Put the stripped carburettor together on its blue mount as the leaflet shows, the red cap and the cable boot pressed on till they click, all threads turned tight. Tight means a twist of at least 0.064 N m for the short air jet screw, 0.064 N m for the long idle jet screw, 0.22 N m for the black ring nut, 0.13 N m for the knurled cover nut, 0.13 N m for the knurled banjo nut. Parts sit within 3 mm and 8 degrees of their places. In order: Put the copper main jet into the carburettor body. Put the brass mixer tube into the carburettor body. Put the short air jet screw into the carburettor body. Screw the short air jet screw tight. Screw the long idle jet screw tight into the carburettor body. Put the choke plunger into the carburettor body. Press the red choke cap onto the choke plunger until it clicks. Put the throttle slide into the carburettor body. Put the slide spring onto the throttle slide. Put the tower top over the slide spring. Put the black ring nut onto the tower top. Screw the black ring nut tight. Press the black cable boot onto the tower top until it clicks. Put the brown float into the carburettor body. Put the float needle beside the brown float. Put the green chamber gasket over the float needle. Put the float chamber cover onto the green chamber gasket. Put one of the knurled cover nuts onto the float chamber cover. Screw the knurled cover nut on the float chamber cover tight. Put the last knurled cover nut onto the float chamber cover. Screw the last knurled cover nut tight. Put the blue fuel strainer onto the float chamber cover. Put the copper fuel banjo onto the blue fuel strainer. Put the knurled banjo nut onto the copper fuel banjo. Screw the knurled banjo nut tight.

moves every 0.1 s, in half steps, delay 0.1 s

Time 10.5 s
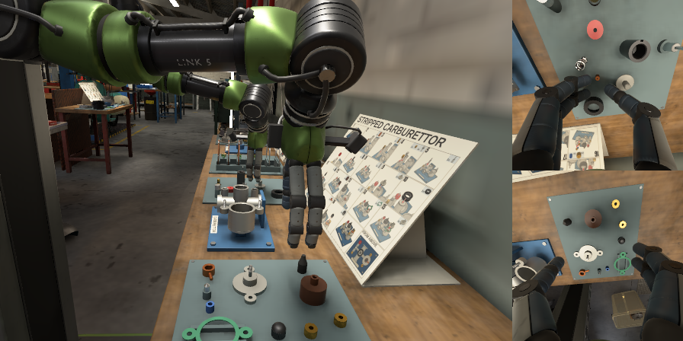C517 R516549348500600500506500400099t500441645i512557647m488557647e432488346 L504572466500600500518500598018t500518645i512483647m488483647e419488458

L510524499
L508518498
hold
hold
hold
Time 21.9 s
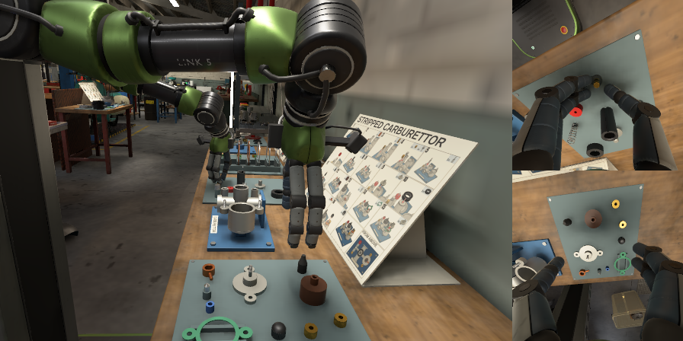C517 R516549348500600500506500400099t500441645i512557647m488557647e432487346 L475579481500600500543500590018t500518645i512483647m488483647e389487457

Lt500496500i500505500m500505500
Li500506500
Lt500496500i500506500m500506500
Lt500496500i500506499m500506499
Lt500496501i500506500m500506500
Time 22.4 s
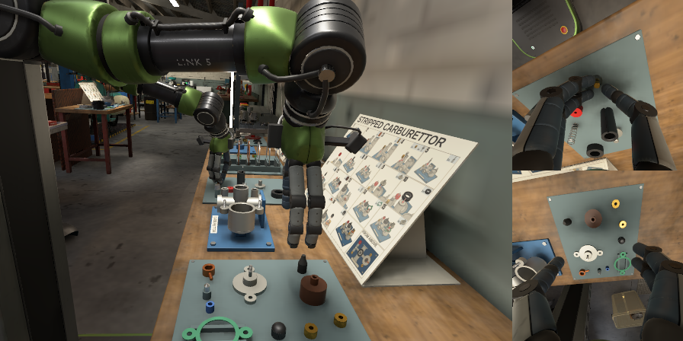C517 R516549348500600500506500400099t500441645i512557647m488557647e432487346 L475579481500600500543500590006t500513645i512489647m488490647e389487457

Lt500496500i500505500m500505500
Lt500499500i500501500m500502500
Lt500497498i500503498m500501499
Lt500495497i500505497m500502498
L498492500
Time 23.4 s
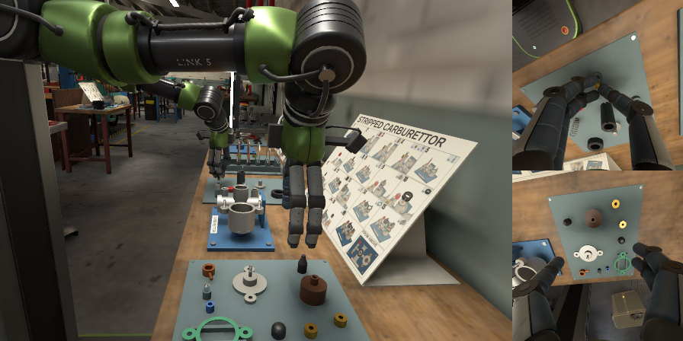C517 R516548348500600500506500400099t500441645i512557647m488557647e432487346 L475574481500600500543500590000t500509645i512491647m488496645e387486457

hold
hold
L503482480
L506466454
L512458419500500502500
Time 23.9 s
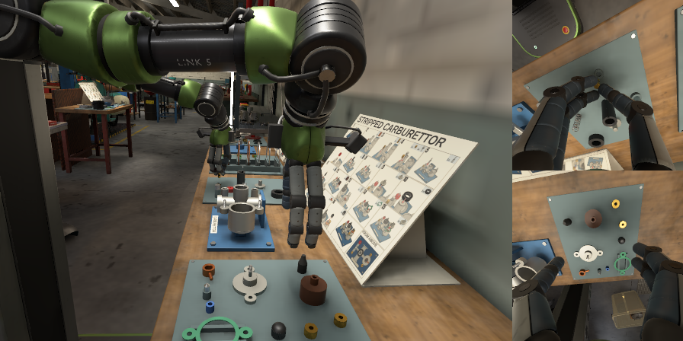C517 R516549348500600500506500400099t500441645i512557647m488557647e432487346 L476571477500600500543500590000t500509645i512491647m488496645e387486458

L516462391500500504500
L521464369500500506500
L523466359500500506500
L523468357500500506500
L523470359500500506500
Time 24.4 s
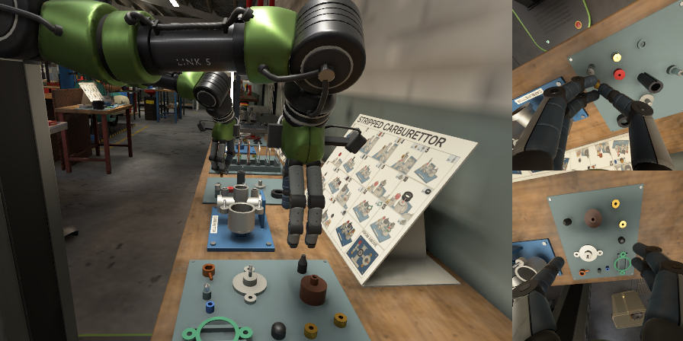C517 R516549348500600500506500400099t500441645i512557647m488557647e432487346 L481563449497600501543500590000t500509645i512491647m488496645e397488464

L521474371
L516482389500500504500
L510496422
L506508452
L503510480498500502500
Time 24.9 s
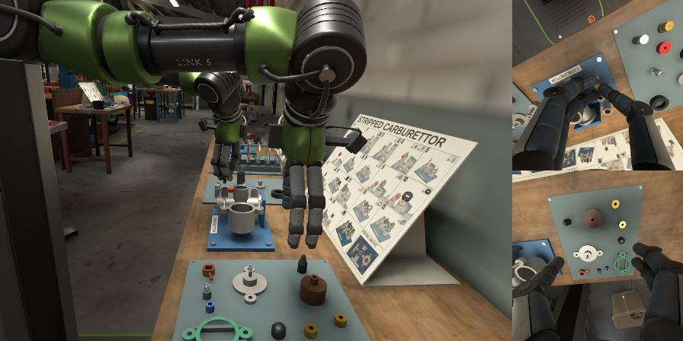C517 R516549348500600500506500400099t500441645i512557647m488557647e432488346 L485560427495600502543500590000t500509645i512491647m488496645e410489458

L500506494
hold
hold
hold
L498502502
L498504502
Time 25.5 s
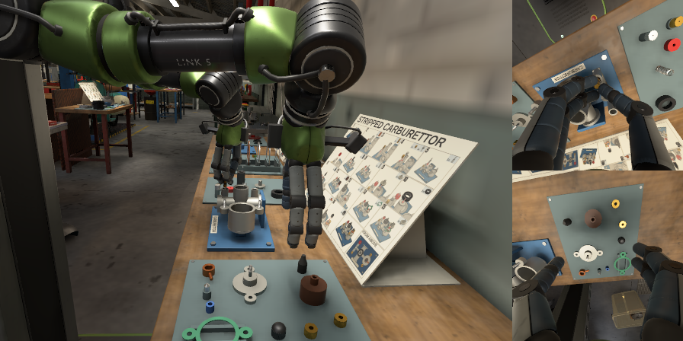C517 R516549348500600500506500400099t500441645i512557647m488557647e432488346 L485561426494600501543501590000t500509645i512491647m488496645e411489457

L498508502
L498510502
hold
L498502500
hold
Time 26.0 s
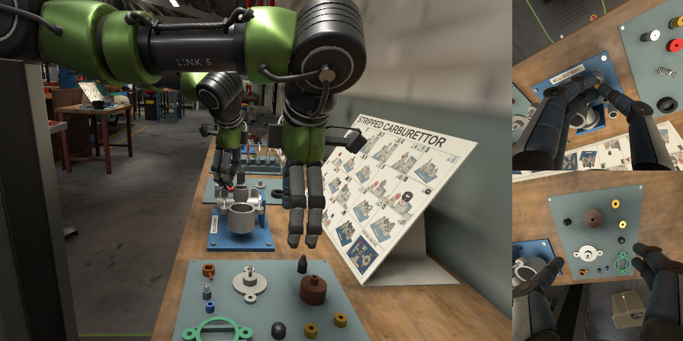C517 R516549348500600500506500400099t500441645i512557647m488557647e432488346 L485563426494600501543501590000t500509645i512491647m488496645e411489457

hold
hold
L498502502
L498506502t500498499
Lt500499500i500502499
Lt500501500i500499500m500499500
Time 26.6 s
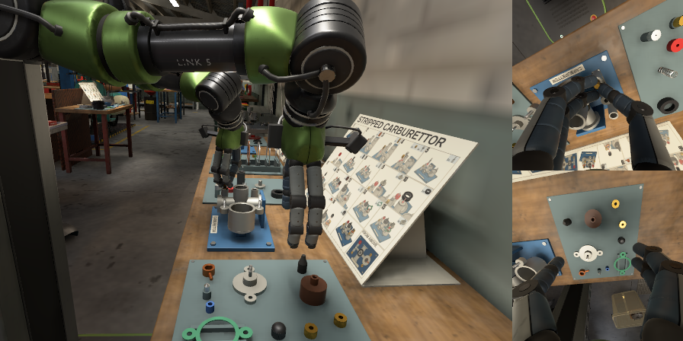C517 R516549348500600500506500400099t500441645i512557647m488557647e432488346 L485563426494600501543501590000t500510645i512491647m488496645e411489457

Lt500502500i500498500m500497500
Lt500503500i500497500m500496500
Lt500504500i500496500m500495501
Lt500505500i500495500m500493501
Lm500493501
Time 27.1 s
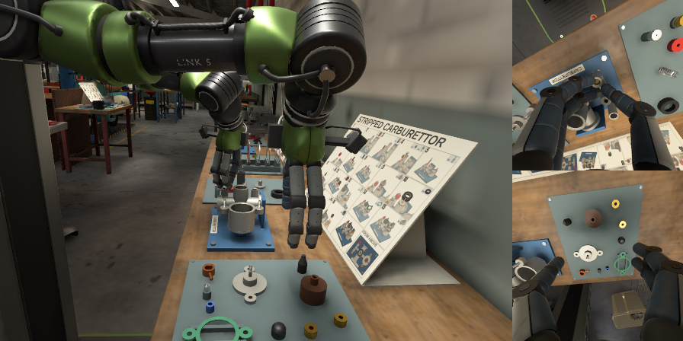C517 R516549348500600500506500400099t500441645i512557647m488557647e432488346 L485563426494600501543501590009t500514645i512486647m488491645e411489457

Lm500494501
hold
Li500500499
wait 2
L493490516500494500500
L486484533500488498500t500502500i500498500m500497500
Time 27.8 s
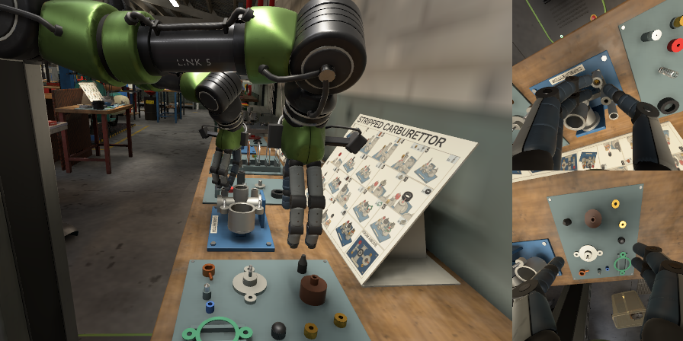C517 R516549348500600500506500400099t500441645i512557647m488557647e432488346 L485563427494600501542501591015t500517645i512484646m488485646e411489458

L472486569498476496500
L461496600498464496500
L453506626500456496500
L453512634500452494500
L455518628502454494500
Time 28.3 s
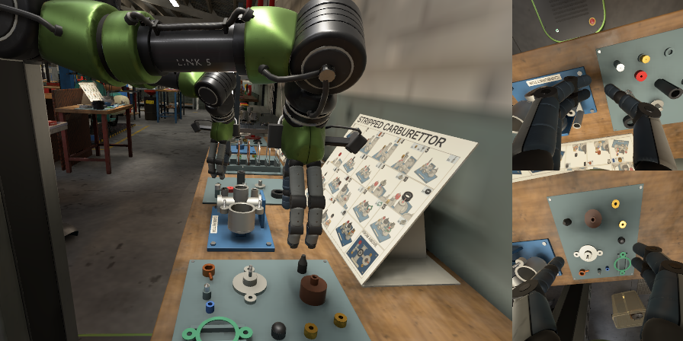C517 R516548348500600500506500400099t500441645i512557647m488557647e432488346 L477563449497600499516502599019t500519645i512483646m488482646e397488464

L464526616502458494500
L481536589504468496500
L497546562504478498500
L510544533
L513538515502496498500
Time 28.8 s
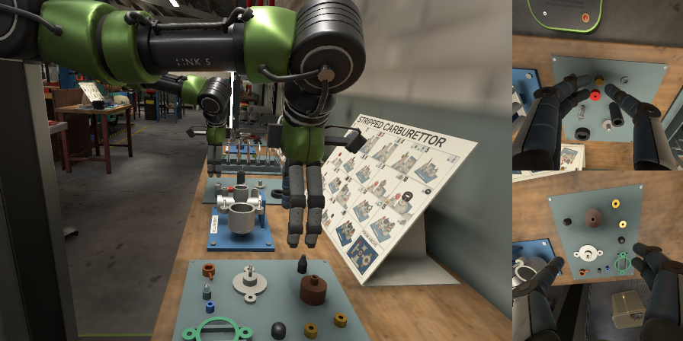C517 R516549348500600500506500400099t500441645i512557647m488557647e432487346 L473571467499600500493500600019t500519645i512483646m488482646e394488461

L510522505
hold
hold
L498498500500500500500
hold
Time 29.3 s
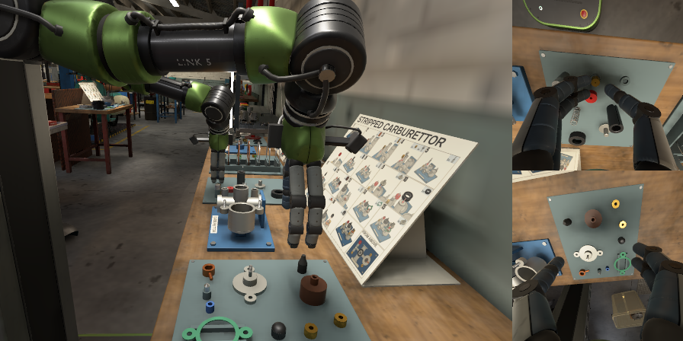C517 R516548348500600500506500400099t500441645i512557647m488557647e432488346 L475574468500600500492500600019t500519645i512483646m488482646e395488461

L500502500
L500514500
L500524500
L500528502
L498524502
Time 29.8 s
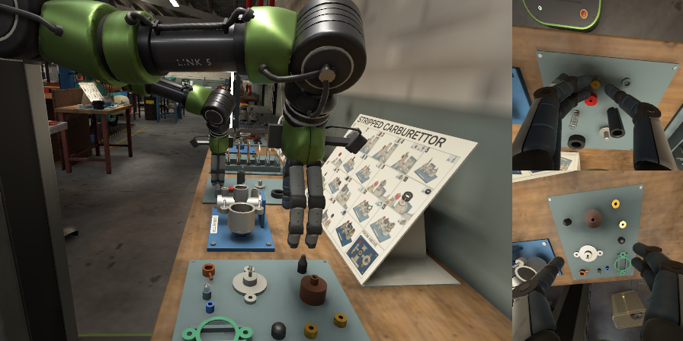C517 R516549348500600500506500400099t500441645i512557647m488557647e432487346 L475577468500600500492500600019t500519645i512483646m488482646e397488460

L498514500
hold
L498500500
Lt500496500i500503500m500503500
Lt500495500i500504500m500504500
L498500500i500504500m500504500
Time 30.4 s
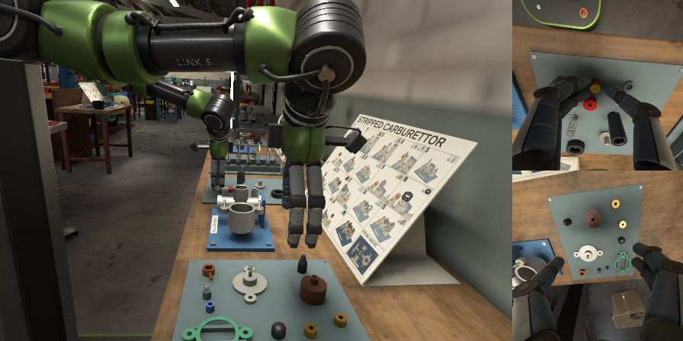C517 R516549348500600500506500400099t500441645i512557647m488557647e432487346 L475579468500600500492500600016t500517645i512484646m488484646e398488460

Lt500495500i500504500m500504500
Lt500495500i500504500m500504500
Lt500495500i500504500m500504500
Lt500501500i500499500m500505500
Lt500497498i500502499m500502499
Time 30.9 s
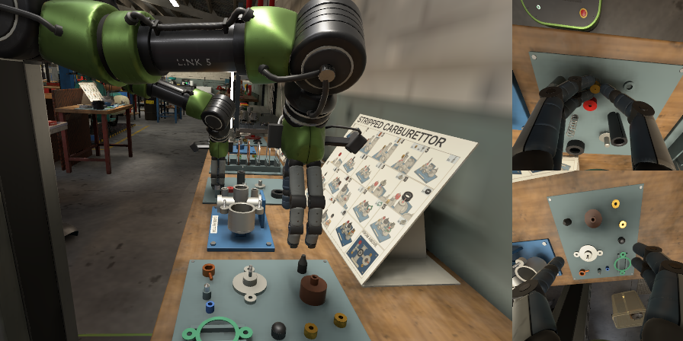C517 R516549348500600500506500400099t500441645i512557647m488557647e432487346 L475579468500600500492500600006t500512646i512488647m488488647e398488460

Lt500493497i500505498m500503498
hold
L498498500
L498490500t500495498m500504498
L498482500
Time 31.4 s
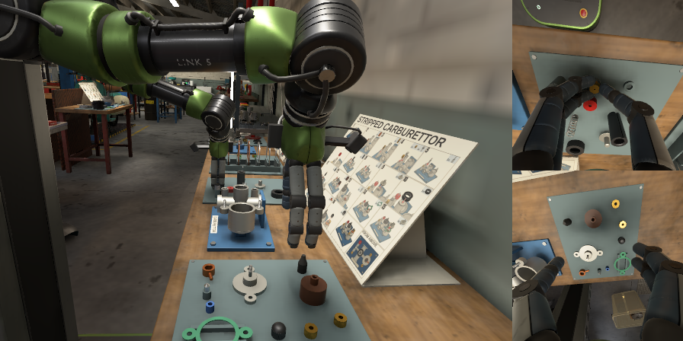C517 R516549348500600500506500400099t500441645i512557647m488557647e432487346 L475579468500600500492500600005t500510645i512488646m488488646e398488460

L498472500
L498470500i500505498m500505499
L500476500
Lt500494498
Lm500505498
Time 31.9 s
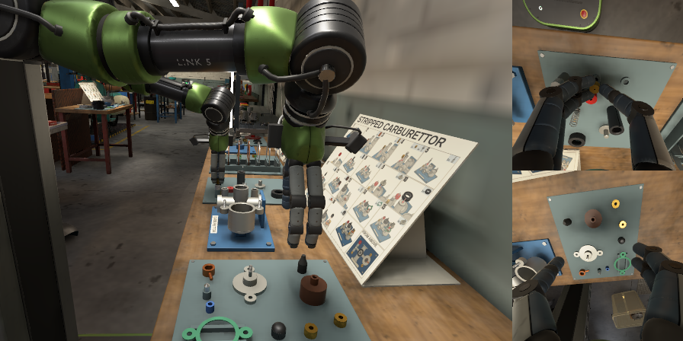C517 R516548348500600500506500400099t500441645i512557647m488557647e432487346 L475574468500600500492500600005t500510645i512488646m488488646e396488461

Li500506498
hold
L498496498
L501482480500496500500t500493497m500505498
L506464456498494500500
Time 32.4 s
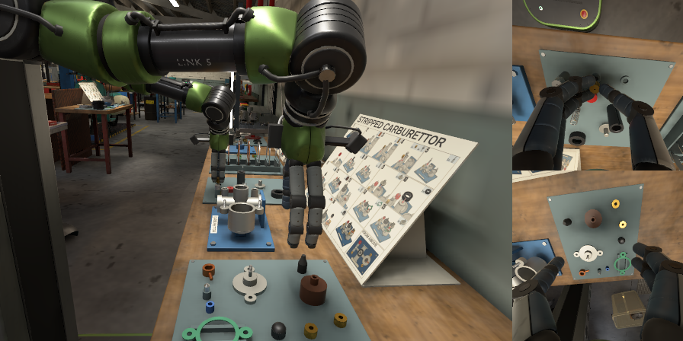C517 R516549348500600500506500400099t500441645i512557647m488557647e432487346 L475573468500600500492500600005t500510645i512488646m488489646e396488461

L514454423498488500500
L519454395496484500500m500506498
L524456375496482500500
L525458367496482500500
L522464375496482500500
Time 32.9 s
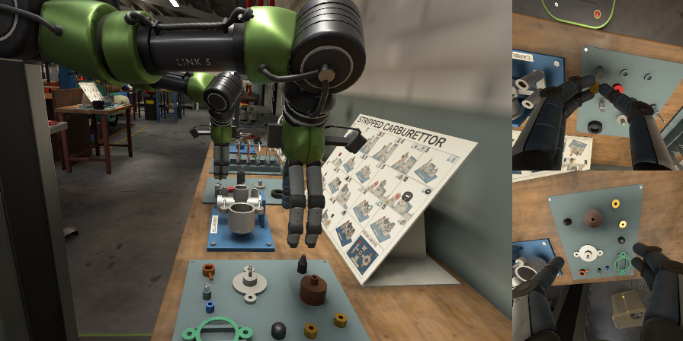C517 R516549348500600500506500400099t500441645i512557647m488557647e432487346 L479564447501600499482501598004t500510645i512488646m488489646e405489461

L518474391494484500500
L512490425496488500500
L506506454498492502500
L501508480
hold
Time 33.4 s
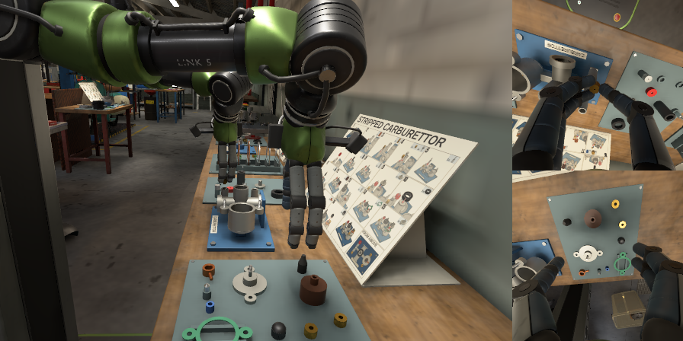C517 R516549348500600500506500400099t500441645i512557647m488557647e432488346 L483561428501600497472503596004t500510645i512488646m488489646e415489456

hold
hold
L500502500
L500506500
L500510500
L498510502
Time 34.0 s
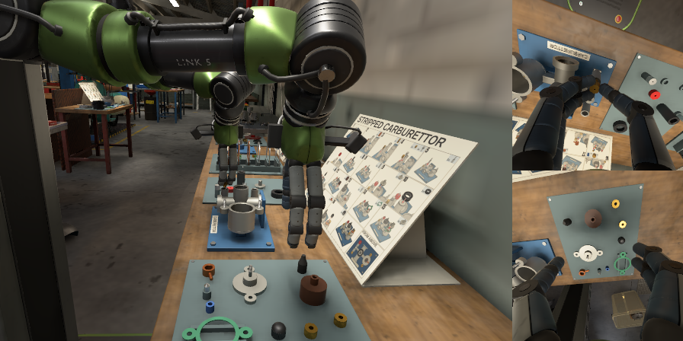C517 R516549348500600500506500400099t500441645i512557647m488557647e432488346 L483562427501600497472503596004t500510645i512488646m488489646e415489455

L498508502
hold
hold
L498500500504500500500t500492497i500508497m500507497
L498502500506508502500t500490495i500510496m500509496
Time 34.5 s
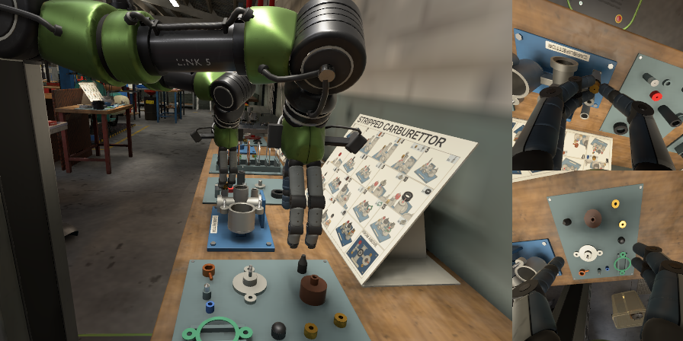C517 R516549348500600500506500400099t500441645i512557647m488557647e432487346 L483563427501600497472503596004t500510645i512488646m488489646e415489455

L500502500506546500500
L502502500502590500500t500489495
L502500500500620500500t500488495
L502500500500630500500
L500500498500632498500
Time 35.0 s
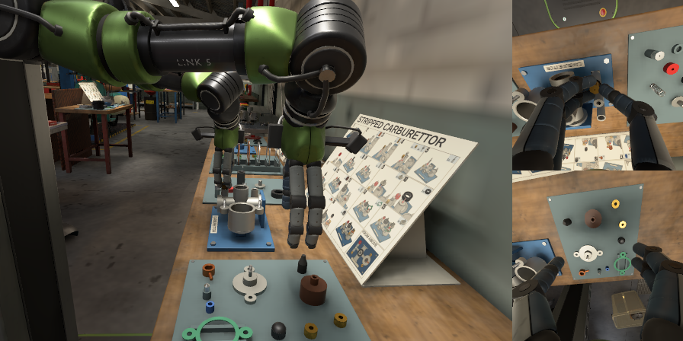C517 R516548348500600500506500400099t500441645i512557647m488557647e432488346 L484563427499600499536501593002t500510645i512490646m488490645e409489459

L500500498500632498500
L500500498500632498500
L498500498500632498500
L498500498498622498500
L496500498498610498500
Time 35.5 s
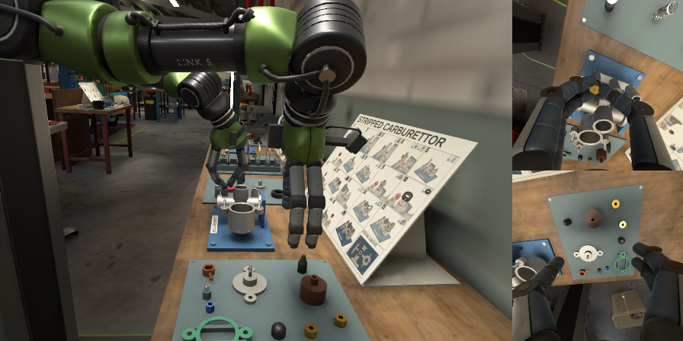C517 R516549348500600500506500400099t500441645i512557647m488557647e432487346 L485563426498600500598502518002t500510645i512490646m488490645e396488467

L496498498498588496500t500493497i500505498m500505498
L498496500498554496500t500499500i500501500m500501500
L498496502498510498500t500501500i500499500m500499500
L498496502500460500500t500502500i500497500m500497500
L498496504500424500500t500503500i500497500m500497500
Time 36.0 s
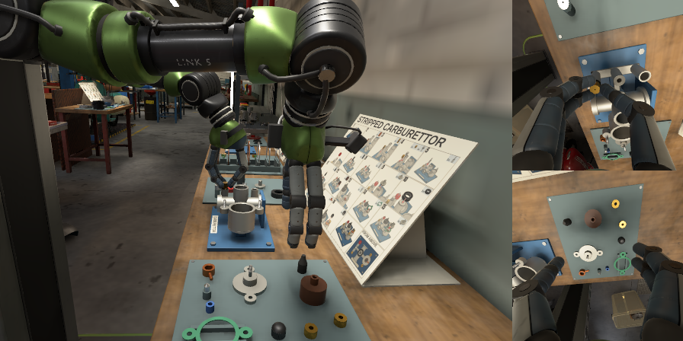C517 R516548348500600500506500400099t500441645i512557647m488557647e432488346 L484563426499600500599501488007t500512645i512488646m488488646e393487467

L498498504500398498500
L498498504500382498500t500501499i500499500
L500498504500372498500
L500498502502368498500
L498498502502368500500
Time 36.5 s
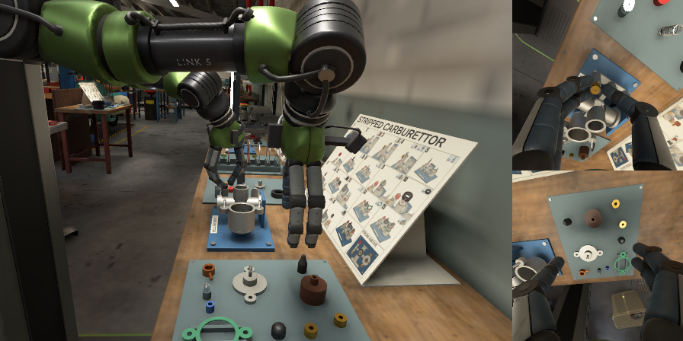C517 R516548348500600500506500400099t500441645i512557647m488557647e432487346 L484563427500600499570500571011t500514644i512486646m488486646e402489463

L496498502502368502500t500501501m500499500
L494498502500368502500t500498501i500504500
L494498500500370502500t500497501i500499501
L494500500502402502500t500496500
L496500500502446504500t500495500i500498500
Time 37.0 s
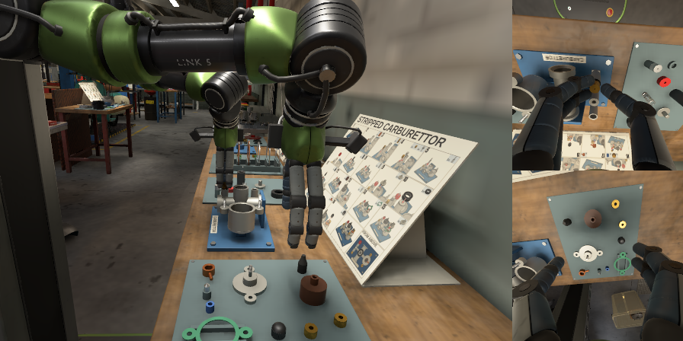C517 R516549348500600500506500400099t500441645i512557647m488557647e432488346 L484563427501600500480500598009t500512645i512486647m488485646e415489455

L496502500t500495500
L498502500498498502500t500499499i500502499
L500502500498534500500t500496498i500505499m500503500
L500502500498578500500t500493496i500507498m500506498
L502500498500612500500
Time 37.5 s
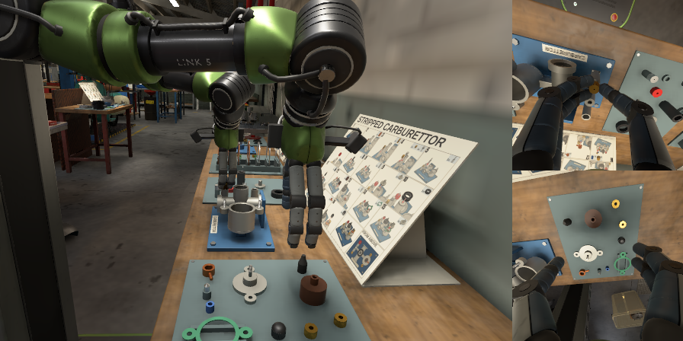C517 R516549348500600500506500400099t500441645i512557647m488557647e432488346 L484563427500600500491500600005t500510645i512488646m488487646e414489455

L502500498500628500500m500503499
L502498498500632498500t500492497i500505498m500503499
L502498498500632498500t500491496i500505498m500504498
L500498496500632498500t500490496i500507498m500506498
L498498496498632498500t500489495i500507497
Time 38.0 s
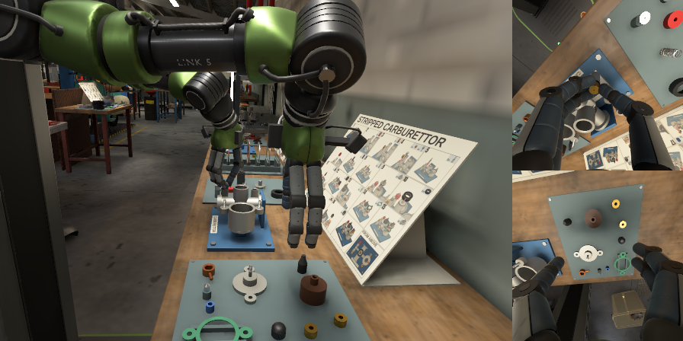C517 R516549348500600500506500400099t500441645i512557647m488557647e432488346 L485563427499600500580501560004t500509645i512489646m488487645e402489464

L496498496498624498500
L496498498498612498500
L496498498498596498500
L496498498498564498500
L496498500
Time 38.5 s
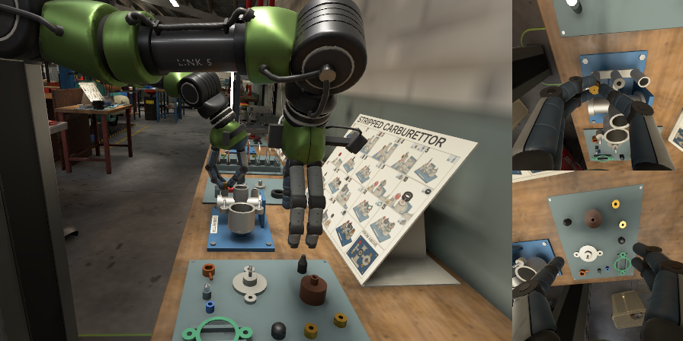C517 R516549348500600500506500400099t500441645i512557647m488557647e432488346 L485563426499600501598501482003t500509645i512489646m488488646e393487467

hold
hold
hold
L496496502t500495498i500503499m500503499
L496494502500494500500t500501500i500501500m500501500
L496496502500466500500t500502500i500499500m500499500
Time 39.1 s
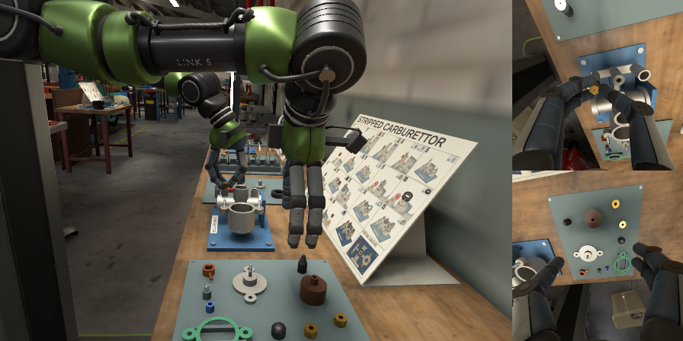C517 R516549348500600500506500400099t500441645i512557647m488557647e432488346 L485563426500600500598500479005t500510645i512489646m488487646e392487467

L496496502500434500500t500502500i500497500m500497500
L498498504500408500500
L498498504500388500500t500500499
L498498504500376500500m500501500
L498498502500370498500
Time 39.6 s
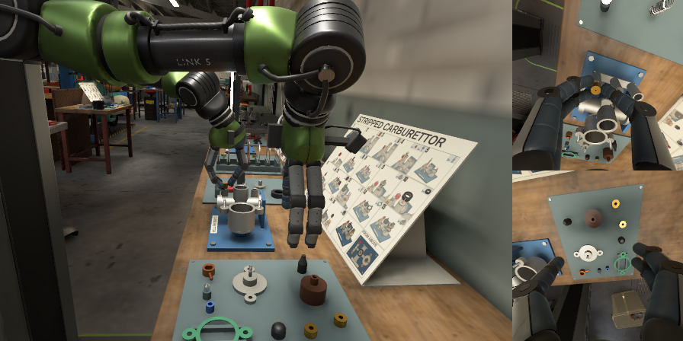C517 R516549348500600500506500400099t500441645i512557647m488557647e432487346 L484563427499600499588501548010t500513645i512486646m488485646e399488466

L498498502502368498500
L496498502502368500500
L496498502502368502500t500498501i500504500m500504500
L494498500500368502500
L494500500500386502500t500497501i500501501m500499501
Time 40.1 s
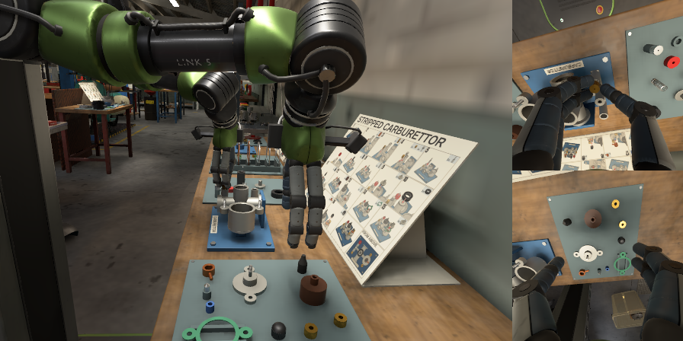C517 R516549348500600500506500400099t500441645i512557647m488557647e432487346 L484563427501600500503500600007t500512645i512488646m488487646e412489457

L496500500500428502500t500499500m500501500
L498502502t500495497i500503498m500504498
Lt500491495i500508497m500508497
L500502500498516502500t500489495i500510496m500510496
L502502500498560502500
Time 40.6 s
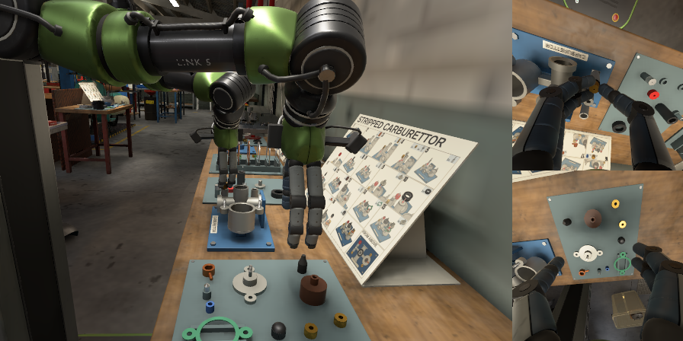C517 R516549348500600500506500400099t500441645i512557647m488557647e432488346 L483563427501600500474500597003t500509644i512489646m488488646e416489454

L502502500500602502500
L502500498500624500500
L502500498500632500500m500507498
L502500498498632500500
L500500498498632498500
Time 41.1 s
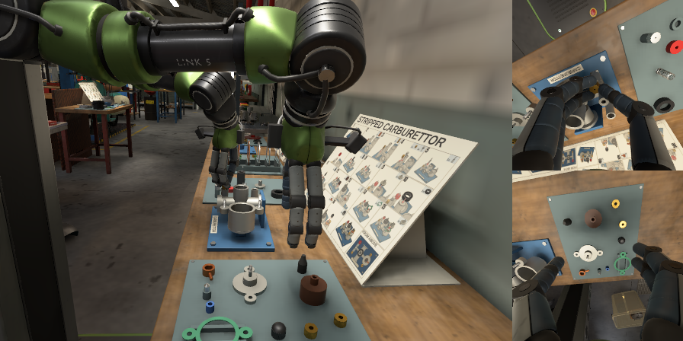C517 R516549348500600500506500400099t500441645i512557647m488557647e432487346 L484563427499600500559501580003t500509644i512490646m488489646e405489461

L498500496498632498500
L498500496500628498500
L498502498500618498500
L496502498498606498500
L496500498498578498500t500495498i500504499m500503499
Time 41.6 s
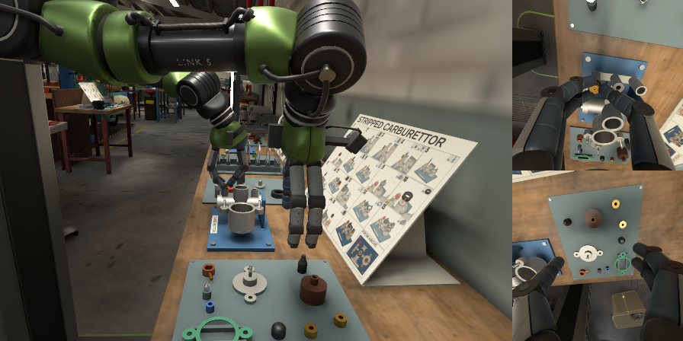C517 R516549348500600500506500400099t500441645i512557647m488557647e432487346 L485563426499600501600501497002t500510644i512490646m488490646e394487467

L498498500498542498500t500501500i500499500m500499500
L496496502498494500500t500502500i500498500m500498500
L496498504498450500500t500503500i500497500m500497500
L498498504500418500500i500497500m500497500
L500498504500396498500
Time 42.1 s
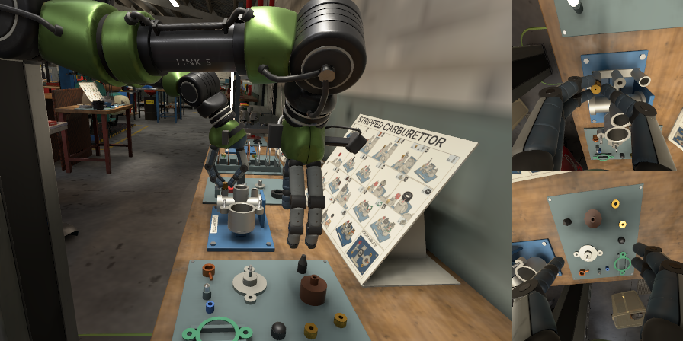C517 R516549348500600500506500400099t500441645i512557647m488557647e432488346 L484563426499600500600501505010t500514645i512487646m488487646e394487467

L500498502500380498500i500499500m500499500
L498498502500372498500
L498498502502368500500
L496498502502368500500t500501500
L496498502502368502500t500499501i500502501m500503501
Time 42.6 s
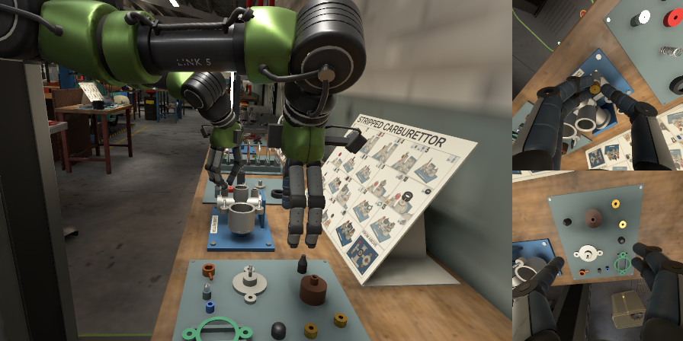C517 R516549348500600500506500400099t500441645i512557647m488557647e432487346 L484563427501600499550500586011t500514645i512486646m488485646e406489461

L494500502500368502500t500497501i500504501m500504501
L494502500500374502500i500504500m500505500
L496502500502410502500t500495500i500499500
Lt500498499i500502499
L498500502500486502500t500494497i500506498m500506497
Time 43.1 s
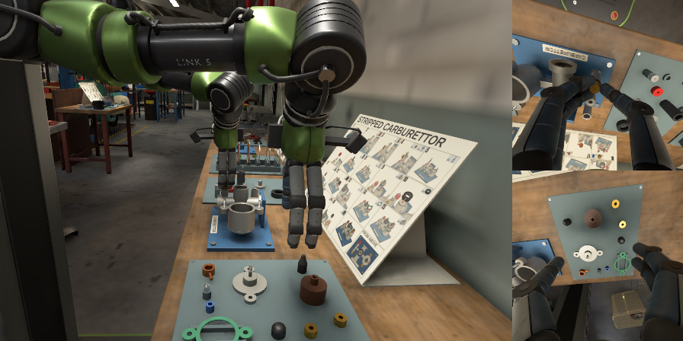C517 R516549348500600500506500400099t500441645i512557647m488557647e432487346 L483563427501600501473499596005t500511646i512488647m488488647e416489454

Lt500490495i500510497m500510496
Lt500488494i500511495m500511495
L498500500498506502500t500489495i500511496
L500500500498542502500m500510496
L500500500498586502500
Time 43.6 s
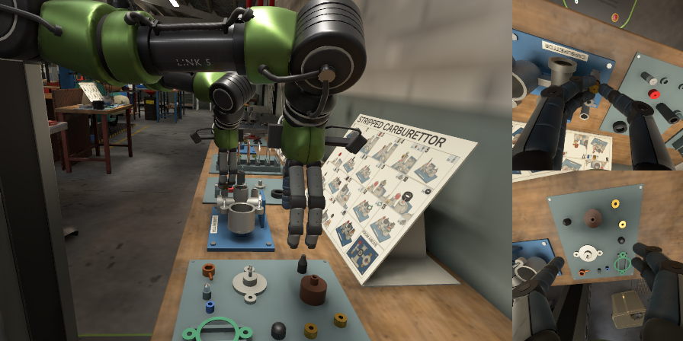C517 R516549348500600500506500400099t500441645i512557647m488557647e432488346 L484563427500600500479500598002t500509645i512490646m488490646e416489455

L502500500498618500500t500491496i500509497m500508497
L502500500500628500500t500493497i500507497m500506498
L502500498500632498500t500491497i500508497m500507498
L500500498500632498500t500490495i500509496m500508497
L500500498500632498500t500489495i500510496m500509497
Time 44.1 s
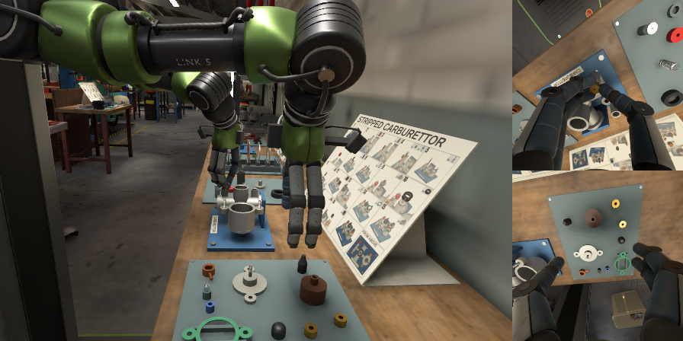C517 R516549348500600500506500400099t500441645i512557647m488557647e432487346 L484563427499600500570501572003t500510645i512490646m488490646e404489463

L498500498498630498500
L498500498498620498500m500509496
L496500498498608498500
L496498498498590498500t500493497i500507498m500506498
L498496500498556498500t500498500i500501500m500501500
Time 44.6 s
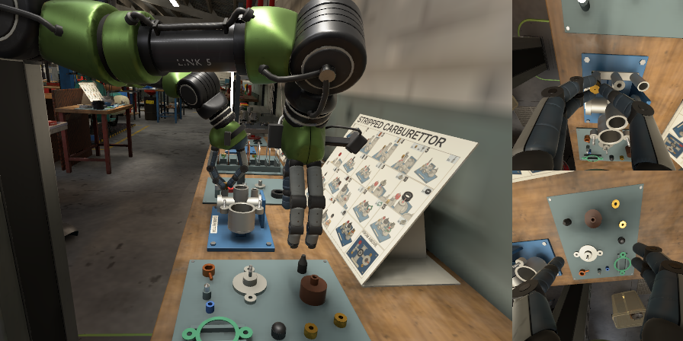C517 R516549348500600500506500400099t500441645i512557647m488557647e432488346 L485563426499600501599501489002t500510645i512490646m488491646e393487467

L498496502498514500500t500501500i500499500m500499500
L498496502498466500500t500502500i500498500m500498500
L498498504498430500500t500503499i500497499m500497499
L498498504500402500500t500503500i500496500m500496500
L498498504500384500500t500502500m500497500
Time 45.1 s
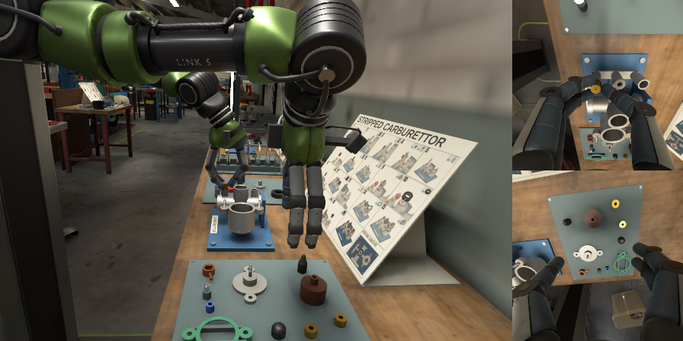C517 R516549348500600500506500400099t500441645i512557647m488557647e432487346 L484563426499600500599501515010t500514645i512487646m488487647e395488467

L498498504500374500500t500501500
L498498502502368500500m500499500
L498498502502368500500
L496498502502368500500
L494500502502368502500t500496501i500505500m500506500
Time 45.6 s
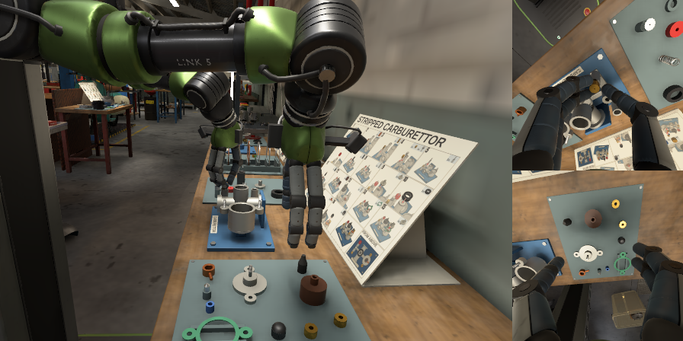C517 R516549348500600500506500400099t500441645i512557647m488557647e432487346 L484563427501600499539500592013t500515645i512485647m488485647e407489460

L492500500500368502500
L494500500500392504500t500495500i500501500m500506500
L496500502500438504500t500494500i500499500m500501500
L496502502500476504500t500496498i500503499m500504498
L496502500500494502500t500493496i500509497m500507497
